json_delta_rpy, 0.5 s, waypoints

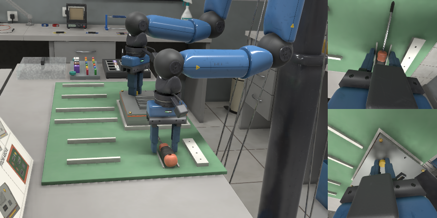R 449 -53 935, 0 0 -100, -71 -70 0, 18. L 418 289 887, 0 0 -100, -100 1 0, 44. Base. Camera 641 1238 1342, -21 -92 -34, -98 21 5

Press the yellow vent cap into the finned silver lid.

{"right": {"position": {"x": 0.0, "y": 0.2, "z": -12.5}, "rotation": {"roll": 0.0, "pitch": -0.1, "yaw": 0.0}, "grip": 0.00}, "left": {"position": {"x": 0.0, "y": 0.0, "z": -0.1}}}
